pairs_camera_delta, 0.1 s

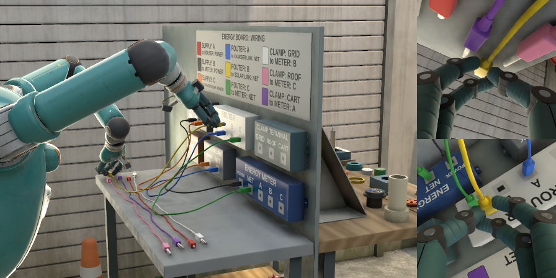R 14 -50 1628, 61 61 51, -10 -58 81, 0, tips 0 -10 145, 12 13 146, -12 -7 140. L -337 110 1998, -25 61 75, -73 39 -56, 0, tips 0 9 143, 12 -15 147, -12 2 142. Base. Camera 510, -1 -98 -19

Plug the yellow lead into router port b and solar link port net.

R: position x=+0 y=+0 z=+0 thumb thumb_x=+0 thumb_y=+29 thumb_z=-17 index index_x=+0 index_y=-38 index_z=-25 middle middle_x=+0 middle_y=-12 middle_z=-9 | L: position x=+0 y=-13 z=-5 rotation rx=-0.1 ry=+2.2 rz=+0.2 thumb thumb_x=+0 thumb_y=-25 thumb_z=-15 index index_x=+0 index_y=+28 index_z=-14 middle middle_x=+0 middle_y=+14 middle_z=-9 | base forward=+0 left=+0 turn_left=+0.0
